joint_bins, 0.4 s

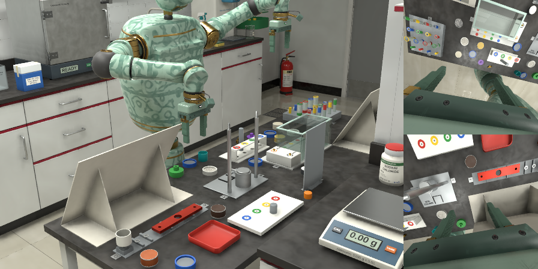R joints 104 58 -102 95 125 -102 69, 496 -344 242, -1 -1 -100, -1 -100 1, 73. L joints 160 69 -134 113 156 -121 80, 379 373 415, 0 0 -100, 0 -100 0, 110. Torso joints 342. Base. Camera 1474 -1442 794, -61 71 -35, 76 65 -3

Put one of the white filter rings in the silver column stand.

128 128 128 128 128 128 128 169 128 128 128 128 128 128 128 255 128 123 154 125
